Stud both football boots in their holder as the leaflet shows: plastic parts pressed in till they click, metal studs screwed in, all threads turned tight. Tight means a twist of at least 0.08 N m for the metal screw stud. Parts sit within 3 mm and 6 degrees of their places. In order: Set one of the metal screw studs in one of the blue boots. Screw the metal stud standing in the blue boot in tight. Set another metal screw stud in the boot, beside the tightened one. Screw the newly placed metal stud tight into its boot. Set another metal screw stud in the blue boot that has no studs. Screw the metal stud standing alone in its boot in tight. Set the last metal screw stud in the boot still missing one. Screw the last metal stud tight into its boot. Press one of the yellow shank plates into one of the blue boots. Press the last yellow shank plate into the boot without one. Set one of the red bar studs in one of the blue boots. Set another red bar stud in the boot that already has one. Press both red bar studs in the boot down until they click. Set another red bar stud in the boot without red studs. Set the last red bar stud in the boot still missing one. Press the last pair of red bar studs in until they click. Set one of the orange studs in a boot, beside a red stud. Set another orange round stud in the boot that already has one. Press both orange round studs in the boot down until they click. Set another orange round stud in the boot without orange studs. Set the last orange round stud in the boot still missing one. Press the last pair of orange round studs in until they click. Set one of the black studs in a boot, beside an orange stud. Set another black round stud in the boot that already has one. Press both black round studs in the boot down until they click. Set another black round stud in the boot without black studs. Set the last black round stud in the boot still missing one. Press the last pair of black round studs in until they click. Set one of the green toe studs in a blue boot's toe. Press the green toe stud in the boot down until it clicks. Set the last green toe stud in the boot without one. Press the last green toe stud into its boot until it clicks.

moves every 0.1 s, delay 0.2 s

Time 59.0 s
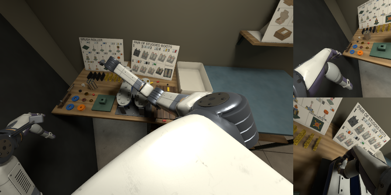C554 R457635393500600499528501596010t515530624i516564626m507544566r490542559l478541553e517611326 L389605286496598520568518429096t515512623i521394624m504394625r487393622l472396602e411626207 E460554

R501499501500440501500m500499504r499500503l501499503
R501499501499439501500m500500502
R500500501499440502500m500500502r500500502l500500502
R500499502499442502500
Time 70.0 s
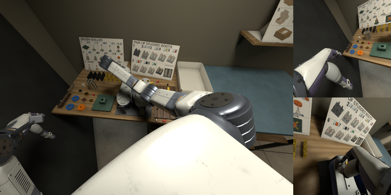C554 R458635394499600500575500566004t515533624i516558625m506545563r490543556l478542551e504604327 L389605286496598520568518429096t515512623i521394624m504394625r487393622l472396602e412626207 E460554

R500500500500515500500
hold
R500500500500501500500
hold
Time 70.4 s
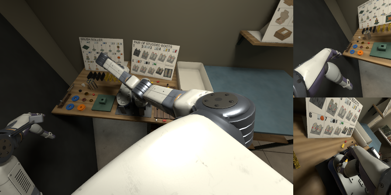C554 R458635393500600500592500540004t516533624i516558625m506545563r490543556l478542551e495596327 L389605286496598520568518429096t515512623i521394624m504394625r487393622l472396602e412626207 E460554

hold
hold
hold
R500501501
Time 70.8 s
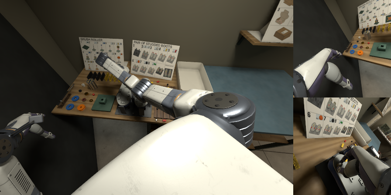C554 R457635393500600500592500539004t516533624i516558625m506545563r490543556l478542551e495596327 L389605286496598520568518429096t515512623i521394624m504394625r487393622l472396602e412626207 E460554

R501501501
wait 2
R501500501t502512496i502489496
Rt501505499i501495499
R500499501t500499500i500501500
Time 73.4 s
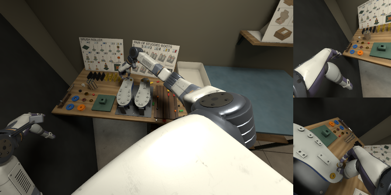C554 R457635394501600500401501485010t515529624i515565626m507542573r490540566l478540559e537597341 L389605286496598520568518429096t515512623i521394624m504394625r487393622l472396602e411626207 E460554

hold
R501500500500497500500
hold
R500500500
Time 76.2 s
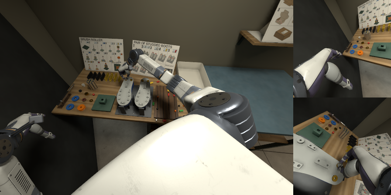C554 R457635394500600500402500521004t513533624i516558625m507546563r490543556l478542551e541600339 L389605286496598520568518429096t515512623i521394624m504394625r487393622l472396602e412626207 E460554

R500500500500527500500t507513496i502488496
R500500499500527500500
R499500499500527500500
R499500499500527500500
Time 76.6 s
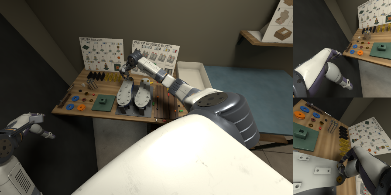C554 R457635394500600500416500555004t511533624i516558625m507546563r490543556l478542550e544603336 L389605286496598520568518429096t515512623i521394624m504394625r487393622l472396602e412626207 E460554

R499500500500524500500t510513497
R500500500500495500500
Rt512513496
hold
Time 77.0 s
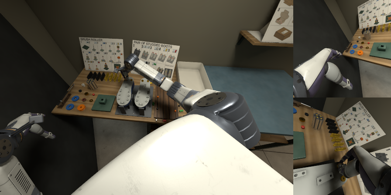C554 R457636394499600500438500578003t510533624i516558625m507546563r490543556l478542550e542607333 L389605286496598520568518429096t515512623i521394624m504394625r487393622l472396602e412626207 E460554

hold
hold
hold
R499499500500506500500t511517495i502486495
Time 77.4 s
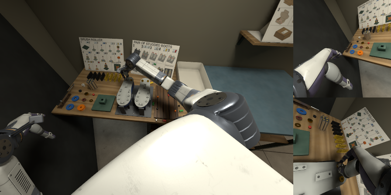C554 R457636394499600500427500569004t512533624i516558625m507546563r490543556l478542550e543606334 L389605286496598520568518429096t515512623i521394624m504394625r487393622l472396602e411626207 E460554

R499499499500511500500t511519494i502484494
R499499499500515500500t511520493
R499500499500515500500t512519493
R499500499500515500500
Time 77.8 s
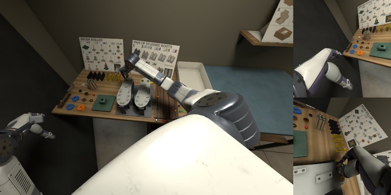C554 R457635393500600500434500575004t512533624i516558625m507546563r490543556l478542550e543606334 L389605286496598520568518429096t515512623i521394624m504394625r487393622l472396602e411626207 E460554

R499500499500515500500
R499499499500516500500
R499500499500515500500
R499500500500512500500
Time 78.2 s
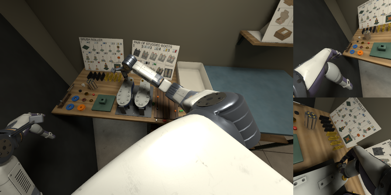C554 R457635393499600499450500587003t510533623i516558625m507546563r490543556l478542550e540608332 L389605286496598520568518429096t515512623i521394624m504394625r487393622l472396602e411626207 E460554

R500500500500498500500
hold
hold
hold
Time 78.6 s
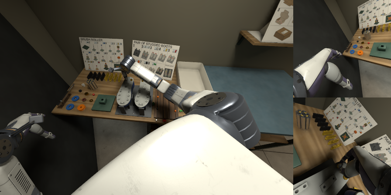C554 R457635393499600499456500590003t509533623i516557625m507546563r490543556l478542550e538609332 L389605286496598520568518429096t515512623i521394624m504394625r487393622l472396602e412626207 E460554

R499500499500501500500
Rt512516495i502488495
Rt505506499i500495499
Rt500499500i500501500
Rt500497500i499503500
R500499500t501495500i499504500
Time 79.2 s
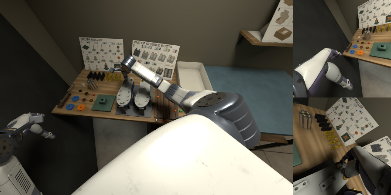C554 R457636393499600499455500589003t509533623i516558625m507546563r490543556l478542550e539609332 L389605286496598520568518429096t515512623i521394624m504394625r487393622l472396602e412626207 E460554

Rt505492501i499509500m500500503r500499502l500499501
Rt506493501m500498507r500498506l501498505
Rt505498501m500497506r500498504l500498504
Rm499499506r500497504l501499506
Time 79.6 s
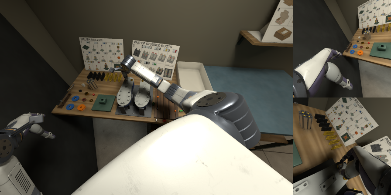C554 R457635393499600499455500589012t509528624i515563626m507545563r490543556l478542551e539609332 L389605286496598520568518429096t515512623i521394624m504394625r487393622l472396602e412626207 E460554

Rm499501504r500499505
Rm499501504l501500504
Ri500499500r500501503l500500502
Rm500500502r500500502
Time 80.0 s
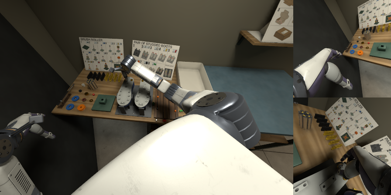C554 R457635393499600499455500589016t514525625i515569626m506543571r490540562l479539557e539609332 L389605286496598520568518429096t515512623i521394624m504394625r487393622l472396602e412626207 E460554

R500495500t501500500
R500488499
R503480496500498501500
R508476492499495502500
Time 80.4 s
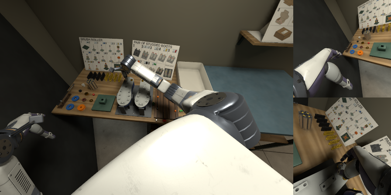C554 R457634393499600499455500589015t515526625i515568626m506544574r490540566l478539559e539609332 L389605286496598520568518429096t515512623i521394624m504394625r487393622l472396602e412626207 E460554

R519475481498490504500
R530477470496484506500
R540483459494480507500
R545487454493478507500
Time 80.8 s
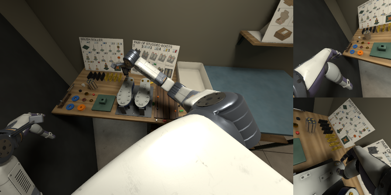C554 R462625388495600498447500585015t515526625i515568626m506544574r490540566l478539559e544607333 L389605286496598520568518429096t515512623i521394624m504394625r487393622l472396602e412626207 E460554

R547493451492477507500
R546498451492477506500
R546503451491478506500
R546507451491478505500
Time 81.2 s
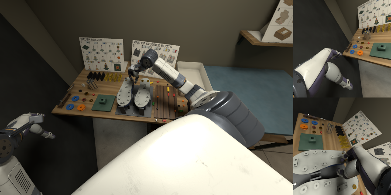C554 R478621370488598487425500566015t515526625i515568626m506544574r490540566l478539559e566607327 L389605286496598520568518429096t515512623i521394624m504394625r487393622l472396602e412626207 E460554

R546511452490478505500e548492464
R545516452490478504500e539496461
R543522453490479503500e531500460
R542527455490479503500
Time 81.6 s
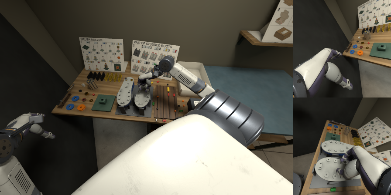C554 R496623351487595473409500542015t515526625i515568626m506544574r490540566l478539559e588603315 L389605286496598520568518429096t515512623i521394624m504394625r487393622l472396602e412626207 E460554

R539534458490479502500
R537541462490480501500
R530550468491482500500
R523555475492484500500
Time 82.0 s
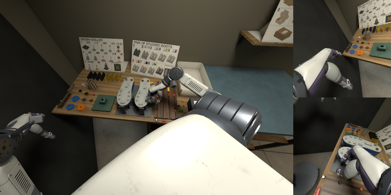C554 R511634333493591459401500515015t515526625i515568626m506544574r490540566l478539559e599603300 L389605286496598520568518429096t515512623i521394624m504394625r487393622l472396602e412626207 E460554

R514551485495489500500
R507540493498494500500
R502523498
R501510499
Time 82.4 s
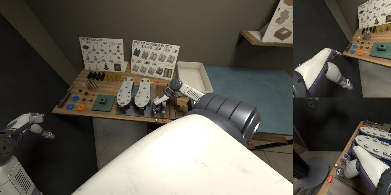C554 R520654324501587450400500497015t515526625i515568626m506544574r490540566l478539559e599605293 L389605286496598520568518429096t515512623i521394624m504394625r487393622l472396602e412626207 E460554

hold
hold
hold
R492503493499500500500
R487508486
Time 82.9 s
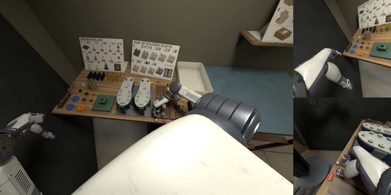C554 R520658323502587451400500496015t515526625i515568626m506544574r490540566l478539559e598607293 L389605286496598520568518429096t515512623i521394624m504394625r487393622l472396602e412626207 E460554

R487515487
R493519493
R498518497
R500515499
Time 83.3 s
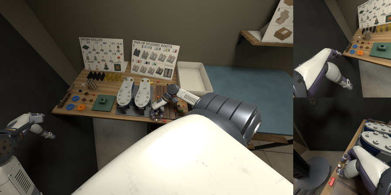C554 R516662319502586450400500496015t515526625i515568626m506544574r490540566l478539559e596610291 L389605286496598520568518429096t515512623i521394624m504394625r487393622l472396602e412626207 E460554

R500508500
hold
hold
Rt499506500i500494500
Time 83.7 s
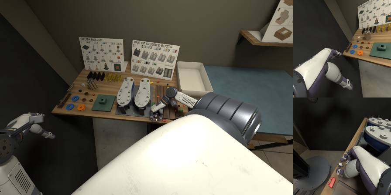C554 R516666319502586450400500496015t516525625i515568626m506544574r490540566l478539559e595611291 L389605286496598520568518429096t515512623i521394624m504394625r487393622l472396602e411626207 E460554

hold
Ri500494500
R500501500t499506500i501494500
Rt499506500i501494500
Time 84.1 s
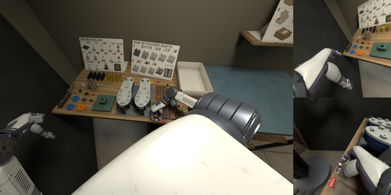C554 R516666319502586450400500496008t516530625i515562626m506544574r490540566l478539559e595611291 L389605286496598520568518429096t515512623i521394624m504394625r487393622l472396602e412626207 E460554

Rt499502499i500498499
Rt499506498i500494498m500500499r500500499
Rt499510496i501490496m500500497r500500497l501500498
Rt500513496i502488496
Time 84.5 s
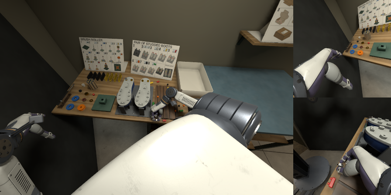C554 R516666319502586450400500496006t516531625i516560626m506544574r490540566l478539559e595611291 L389605286496598520568518429096t515512623i521394624m504394625r487393622l472396602e412626207 E460554

Rm500500497r500500497l501500497
Rm500500497r500500497
Rm500500497r500500497l500500498
Rm500500497r500500497l500500498
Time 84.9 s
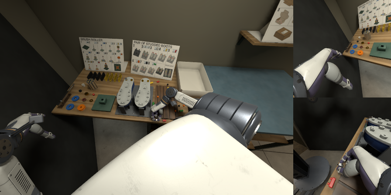C554 R516667319502586450400500496005t516532624i516559625m506544570r490540562l479539556e595611291 L389605286496598520568518429096t515512623i521394624m504394625r487393622l472396602e412626207 E460554

hold
R500497500m500500497r500501497l500501498
R500491500
R501485502501500500500t500511497i501491497m500500497l500501498
R503482503504500500500t500507498i501494498m500500497r499501499
